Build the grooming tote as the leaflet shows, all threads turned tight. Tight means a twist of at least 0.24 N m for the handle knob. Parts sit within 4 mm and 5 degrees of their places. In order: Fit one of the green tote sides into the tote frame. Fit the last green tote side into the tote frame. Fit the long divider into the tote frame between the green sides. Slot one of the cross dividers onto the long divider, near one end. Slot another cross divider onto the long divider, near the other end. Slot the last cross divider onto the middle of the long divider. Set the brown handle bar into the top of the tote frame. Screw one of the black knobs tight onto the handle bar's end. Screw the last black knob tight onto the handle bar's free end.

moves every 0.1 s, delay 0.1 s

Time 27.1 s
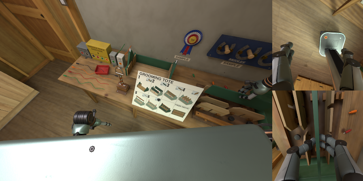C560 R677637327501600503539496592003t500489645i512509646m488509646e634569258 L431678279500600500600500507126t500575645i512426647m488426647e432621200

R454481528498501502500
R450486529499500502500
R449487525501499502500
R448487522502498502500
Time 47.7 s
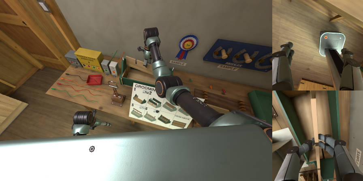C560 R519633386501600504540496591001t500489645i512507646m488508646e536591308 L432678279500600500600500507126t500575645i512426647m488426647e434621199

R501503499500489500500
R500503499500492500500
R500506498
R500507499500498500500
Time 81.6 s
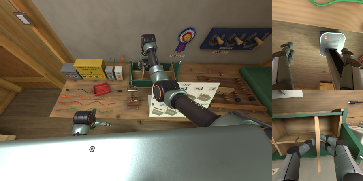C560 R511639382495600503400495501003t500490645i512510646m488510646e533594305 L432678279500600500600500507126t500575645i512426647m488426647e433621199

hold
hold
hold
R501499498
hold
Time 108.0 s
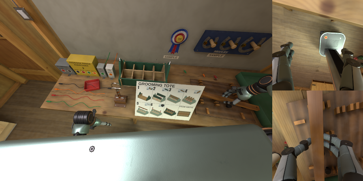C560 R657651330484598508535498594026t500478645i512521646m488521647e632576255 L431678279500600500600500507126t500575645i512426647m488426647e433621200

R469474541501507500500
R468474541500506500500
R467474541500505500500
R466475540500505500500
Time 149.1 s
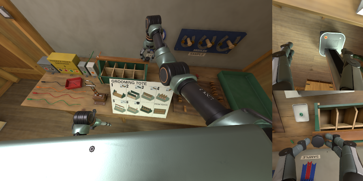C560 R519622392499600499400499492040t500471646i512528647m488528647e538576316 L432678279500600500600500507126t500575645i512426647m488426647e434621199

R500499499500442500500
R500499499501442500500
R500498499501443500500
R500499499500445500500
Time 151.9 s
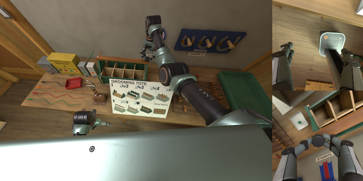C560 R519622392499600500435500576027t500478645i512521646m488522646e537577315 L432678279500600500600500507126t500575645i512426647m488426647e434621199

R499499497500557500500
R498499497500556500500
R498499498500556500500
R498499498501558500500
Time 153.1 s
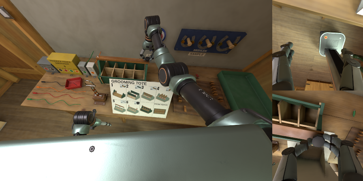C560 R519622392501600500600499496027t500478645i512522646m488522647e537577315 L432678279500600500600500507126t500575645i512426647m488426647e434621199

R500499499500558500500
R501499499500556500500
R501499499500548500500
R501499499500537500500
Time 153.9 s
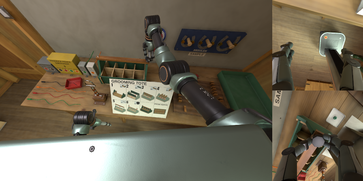C560 R519622392501600500545500411027t500478645i512522646m488522647e537576316 L432678279500600500600500507126t500575645i512426647m488426647e434621199

R500499498500497500500t500512496i500490498m500490497
R500499498500494500500t500504499i500497499m500497499
R500499498500485500500t500499500i500501500m500501500
R500499498500474500500t500498500i500502500m500502500
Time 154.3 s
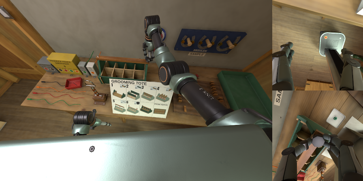C560 R519622392501600500550499414028t500477645i512523646m488522647e537576316 L432678279500600500600500507126t500575645i512426647m488426647e434621199

R500499498500461500500t500497500i500503500m500503500
R500499498500452500500t500496500i500504500m500504500
R500499499500446500500t500496500i500505500m500505500
R501499499500446500500t500497500i500503500
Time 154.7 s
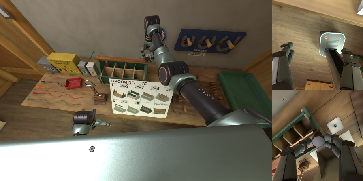C560 R518622392501600500593499464037t500472646i512527647m488526647e537576315 L432678279500600500600500507126t500575645i512426647m488426647e434621199

R501498498500447500500i500501500m500502500
R501499497500446500500t500499500
R501499497500445501500
R501499498500446501500
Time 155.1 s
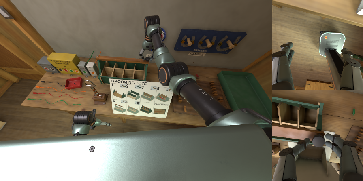C560 R518622392500600501592499540040t500471646i512528647m488528647e537577315 L432678279500600500600500507126t500575645i512426647m488426647e434621199

R501499498500447500500
R501499498500446500500
R501499498500446500500
R502499498500445500500
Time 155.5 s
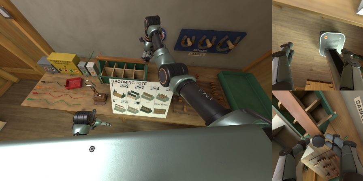C560 R519622392500600501539500592040t500471646i512528647m488528647e537578315 L432678279500600500600500507126t500575645i512426647m488426647e434621199

R502499498500446500500
R502499498500446500500
R501499499501445500500
R501499499500444500500
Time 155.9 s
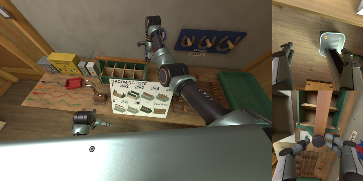C560 R519622392499600500464499593040t500471646i512528647m488528647e537578315 L432678279500600500600500507126t500575645i512426647m488426647e434621199

R501499499500444500500
R502498499500445500500
R501499499500445500500
R501499499500446500500
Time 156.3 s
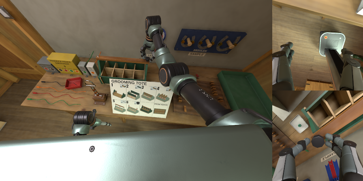C560 R519622392499600500413499549040t500471646i512528647m488528647e538577315 L432678279500600500600500507126t500575645i512426647m488426647e434621199

R501499499500446500500
R501499499500445500500
R501498500500446500500
R500499500500448500500
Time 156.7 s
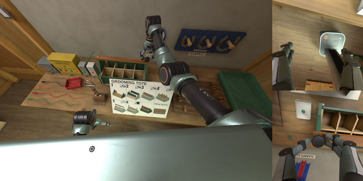C560 R519622392500600499403499475040t500471646i512528647m488528647e538576316 L432678279500600500600500507126t500575645i512426647m488426647e434621199

R500499499500454501500
R500499498500462500500
R501499499501478500500
hold
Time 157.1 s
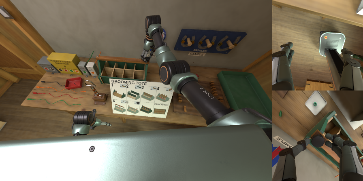C560 R519622392500600499435499424040t500471646i512528647m488528647e538575316 L432678279500600500600500507126t500575645i512426647m488426647e434621199

R501499498500499500500
hold
Rt500504500i500496500m500495500
R500499499500502500500t500505500i500495500
R500499499500505500500t500505500i500495500m500495500
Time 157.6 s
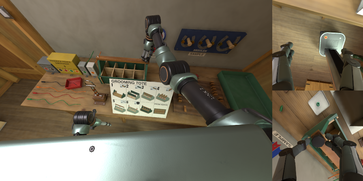C560 R519622392500600499437499423037t500472646i512527647m488526647e538575316 L432678279500600500600500507126t500575645i512426647m488426647e434621199

R500499498500506500500t500505500i500495500m500495500
R501499498500508500500t500505500i500495500m500495500
R501499498500515500500t500501500i500498500m500494500
R501499498500526500500t500510497i500494498m500493498
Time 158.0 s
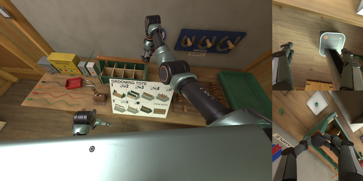C560 R519622392500600499427499432029t500476646i512523647m488522647e538575316 L432678279500600500600500507126t500575645i512426647m488426647e434621199

R501500498500539500500t500519492i500487495m500486495
R501500498500549500500t500524490i500484494m500484493
R501499497500555500500t500522491
R501499497501555500500t500523491i500483495m500483494
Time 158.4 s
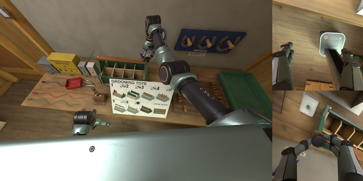C560 R519622392500600499402499479026t500478645i512521646m488521646e538576316 L432678279500600500600500507126t500575645i512426647m488426647e434621199

R500499497500556500500
R500499497500556500500t500524490i500482494m500481494
R500499497500556500500t500526489i500481493m500480493
R499499497500556500500
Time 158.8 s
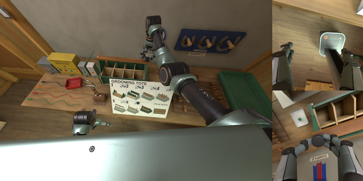C560 R519622392499600500422499563026t500478645i512521646m488521647e538578315 L432678279500600500600500507126t500575645i512426647m488426647e434621199

R499499497500555500500t500525489i500480493
R499499498500556500500
R499499498500555500500
R499499498500556500500
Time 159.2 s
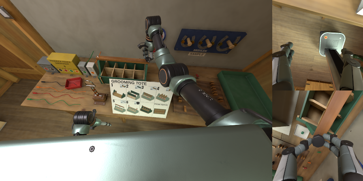C560 R519622392500600501490499600026t500478645i512521646m488521647e537578315 L432678279500600500600500507126t500575645i512426647m488426647e434621199

R499499498500554500500
R499499499500555500500
R499499499500556500500
R499499499500556500500
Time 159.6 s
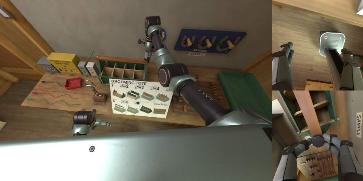C560 R519622392500600501562499578026t500478645i512521646m488521647e537578315 L432678279500600500600500507126t500575645i512426647m488426647e434621199

R499499499500552500500
R499499499500547500500
R500499499500540500500
R500499499500533500500
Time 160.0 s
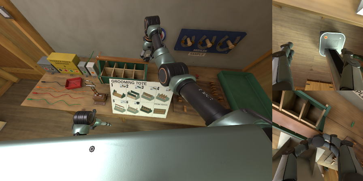C560 R519622392501600500596499529026t500478645i512521646m488521647e537577315 L432678279500600500600500507126t500575645i512426647m488426647e434621199

R500499499501525500500
R500499499501519500500
R500499499500512501500
hold
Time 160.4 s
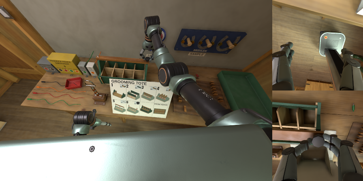C560 R519622392501600501600499497026t500478645i512521646m488521647e537577315 L432678279500600500600500507126t500575645i512426647m488426647e434621199

R500499499500502500500
hold
hold
Rt500519493i500485495m500484495
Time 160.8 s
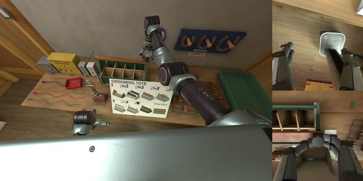C560 R519622392501600500600499496026t500478645i512521646m488521647e537577315 L432678279500600500600500507126t500575645i512426647m488426647e434621199

R500499499500501500500t500507498i500495499m500494499
R500498499t500499500i500501500m500501500
R500495499t500498500i500502500m500502500
R501487498t500497500i500503500m500503500
R504478499500499500500t500496500i500504500m500503500
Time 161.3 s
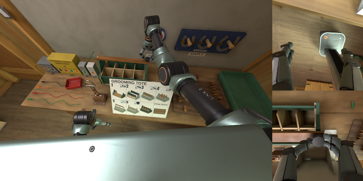C560 R519621392501600500600499495031t500476645i512524647m488524647e537576315 L432678279500600500600500507126t500575645i512426647m488426647e434621199

R518479501500493500500t500490500i500510500m500510499
R535485504500486501500m500509499
R548497504500481501500i500506500
R554506503500478500500
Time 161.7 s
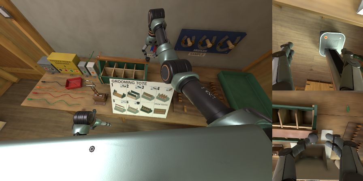C560 R528614394500600501600499508048t500467646i512532647m488532646e544575318 L432678279500600500600500507126t500575645i512426647m488426647e434621199

R557514499500476500500t500499500m500501500
R556516495500475500500
R553518490500475500500
R550519487501475500500
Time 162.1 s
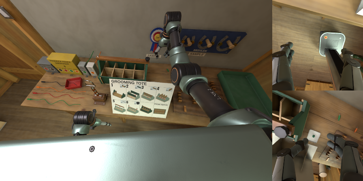C560 R553621393500600501589500545050t500466645i512533647m488534646e556583316 L432678279500600500600500507126t500575645i512426647m488426647e433621199

R549522483501475500500
R548524480500475500500
R546524477500476499500
R544524474501476499500
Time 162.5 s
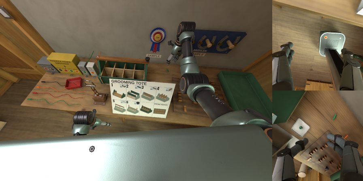C560 R573631386500600501568499573050t500466645i512533647m488534646e569594309 L432678279500600500600500507126t500575645i512426647m488426647e433621199

R543524471501476500500
R541523470500476500500
R540522468500476499500
R539521466500476499500
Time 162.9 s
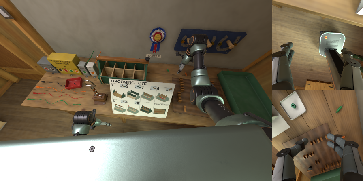C560 R590641374500600502539498592050t500466645i512533647m488534646e584603296 L432678279500600500600500507126t500575645i512426647m488426647e433621199

R538519464500477500500
R538518463499477500500
R539518461499476499500
R538516462500477499500
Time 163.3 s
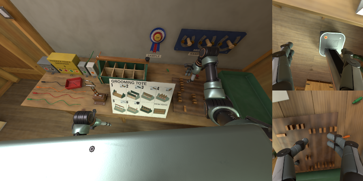C560 R604648362500600501510499599050t500466645i512533647m488534646e600606281 L432678279500600500600500507126t500575645i512426647m488426647e433621199

R538515461500477500500
R539514460499477500500
R539513460499477500500
R538512460499476500500
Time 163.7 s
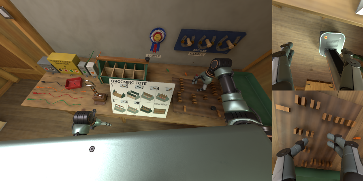C560 R623656344500600501473499596050t500466645i512533647m488534646e616600264 L432678279500600500600500507126t500575645i512426647m488426647e433621200

R537511460500477500500
R537510460500478500500
R537511460500478500500
R537511460500478500500
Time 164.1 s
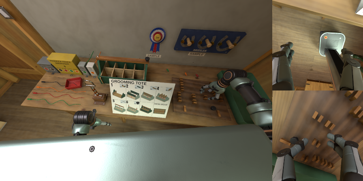C560 R639661328500600501443499582050t500466645i512533647m488534646e630584251 L432678279500600500600500507126t500575645i512426647m488426647e433621200

R534511462500480500500
R530512467500482500500
R520514477500487500500
R510515487499493500500
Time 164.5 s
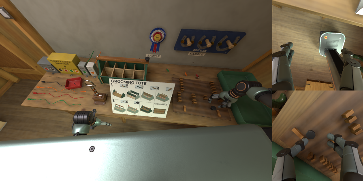C560 R651667315499600500425499566050t500466645i512533647m488534646e635569247 L432678279500600500600500507126t500575645i512426647m488426647e433621200

R503509495
R500503498500500499500
hold
hold
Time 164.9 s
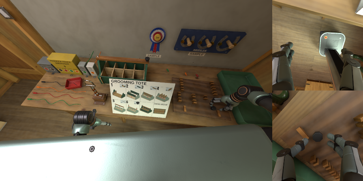C560 R652669314500600500423500564050t500466645i512533647m488534646e634573246 L432678279500600500600500507126t500575645i512426647m488426647e433621200

hold
hold
R498499499
R497499499
hold
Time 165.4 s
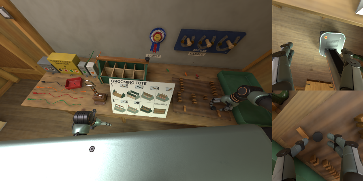C560 R652669314500600500423500564050t500466645i512533647m488534646e634573246 L432678279500600500600500507126t500575645i512426647m488426647e433621200

hold
hold
R500503500t500505500i500495500m500495500
R501508500
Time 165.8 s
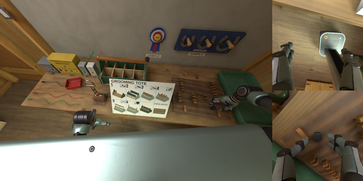C560 R652670314500600500423500564047t500468646i512531647m488532646e634574246 L432678279500600500600500507126t500575645i512426647m488426647e433621200

R501511500t500505500i500495500
R500511500t500505500i500495500m500495500
R499512500t500505500i500495500m500495500
R499511500t500505500i500495500
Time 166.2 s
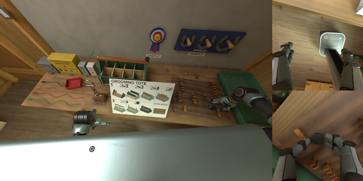C560 R652675314500600500423500564036t500473646i512526647m488527646e631582246 L432678279500600500600500507126t500575645i512426647m488426647e433621200

R499507500t500505500i500495500m500495500
Rt500505500i500495500m500495500
R499499499t500505500i500495500
Rt500503499i500498499m500499500
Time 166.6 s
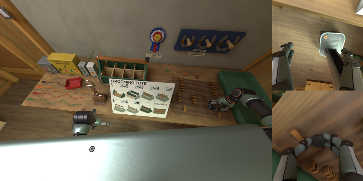C560 R652677315500600500423500564029t500477646i512522647m488524647e630585246 L432678279500600500600500507126t500575645i512426647m488426647e433621200

Rt500508497i500494498m500495498
R499498499t500514495i500490497m500490497
R499496500t500515494i500488496m500488496
R499487500t500515495i500487496
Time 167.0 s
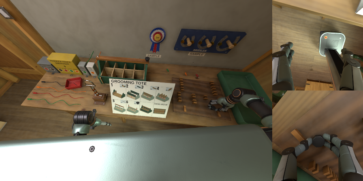C560 R652677315500600500423500564027t500478645i512522647m488523646e630584246 L432678279500600500600500507126t500575645i512426647m488426647e433621200

R497477501
R487472511500497500500m500488497
R476473522500493501500
R467476533500490501500
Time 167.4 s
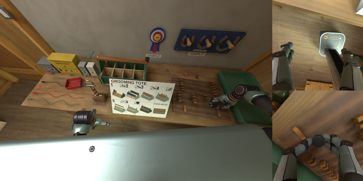C560 R648667319500600500421500561026t500478645i512521647m488523646e633577248 L432678279500600500600500507126t500575645i512426647m488426647e433621200

R462481537500487500500
R460484539500485500500
R459485539500484500500
R459485539500482500500
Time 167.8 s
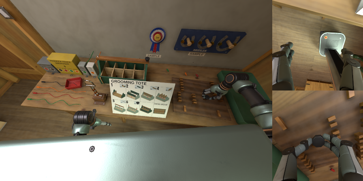C560 R632660335499600500410499544026t500478645i512521647m488523646e624593256 L432678279500600500600500507126t500575645i512426647m488426647e433621200

R459485538500481499500
R458484538500479499500
R459484537501479500500
R460484536501478500500
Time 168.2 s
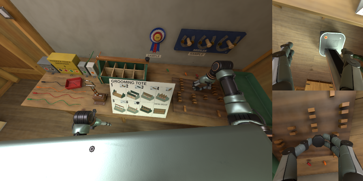C560 R615654351500600500401500516026t500478645i512521647m488523646e608604272 L432678279500600500600500507126t500575645i512426647m488426647e433621200

R460483536500477500500
R459481536500476499500
R460480535501477499500
R458479535501476500500
